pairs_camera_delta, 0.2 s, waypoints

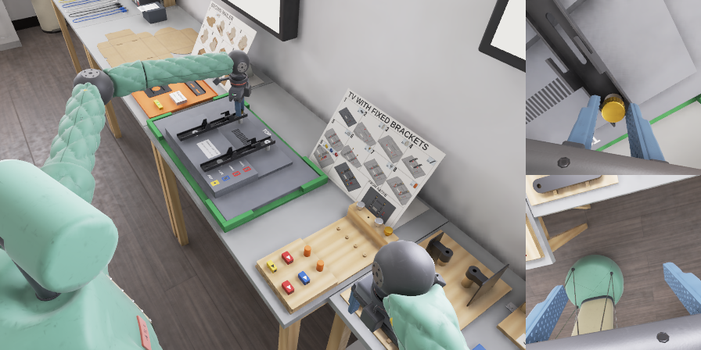R 209 292 747, 0 72 69, 54 58 -61, 110. L -91 -257 1603, 0 72 69, 25 -67 70, 31. Camera 1019, 0 -72 -69

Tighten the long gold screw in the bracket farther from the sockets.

R: position x=+0 y=+0 z=+0 rotation rx=+0.1 ry=+0.0 rz=+0.0 | L: position x=+0 y=+0 z=+0 rotation rx=+0.3 ry=-0.1 rz=+0.1 grip=-17
